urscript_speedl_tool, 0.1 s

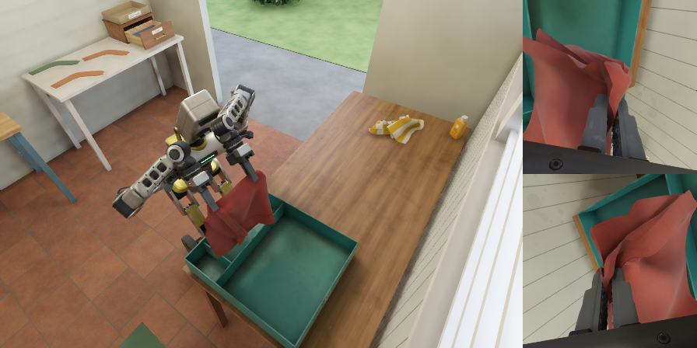R -197 789 576, 45 75 -49, -51 67 55, 7. L -69 790 698, 46 75 -48, 51 -67 -54, 8. Base. Camera 1180, -4 74 67, 100 5 0

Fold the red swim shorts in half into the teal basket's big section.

speedl(in_tool([0.000, 0.000, 0.000, 0.00, 0.00, 0.00]), a=5) # right
rq_move(243) # right
speedl(in_tool([0.000, 0.000, 0.000, 0.00, 0.00, 0.00]), a=5) # left
rq_move(242) # left
set_base([0.024, 0.007, 0.30])
